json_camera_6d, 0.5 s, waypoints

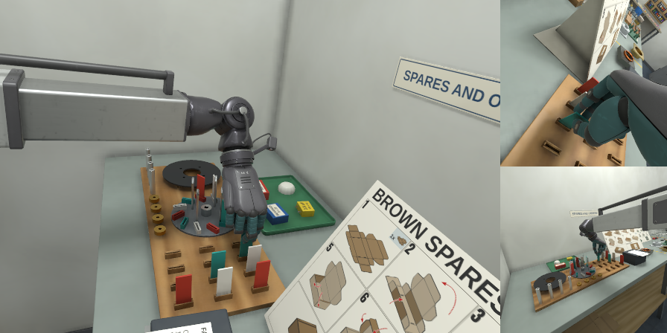R -5 132 660, -11 87 47, 34 48 -81, 4, tips 15 38 122, 23 57 122, 6 57 123, -8 31 79, -18 32 70. Base. Camera 1335, 9 -90 -43
{"arm": {"position": [-0.005, 0.132, 0.660], "rotation": [0.934, -0.069, 0.351, 0.339, 0.480, -0.809], "gripper": 0.004, "thumb": [0.015, 0.038, 0.122], "index": [0.023, 0.057, 0.122], "middle": [0.006, 0.057, 0.123], "ring": [-0.008, 0.031, 0.079], "little": [-0.018, 0.032, 0.070]}, "base": [0.000, 0.000, 0.000]}

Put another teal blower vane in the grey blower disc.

{"arm": {"position": [-0.005, 0.132, 0.660], "rotation": [0.934, -0.069, 0.351, 0.340, 0.480, -0.809], "gripper": 0.004, "thumb": [0.015, 0.038, 0.122], "index": [0.023, 0.059, 0.123], "middle": [0.006, 0.056, 0.123], "ring": [-0.008, 0.031, 0.078], "little": [-0.018, 0.033, 0.070]}, "base": [0.000, 0.000, 0.000]}
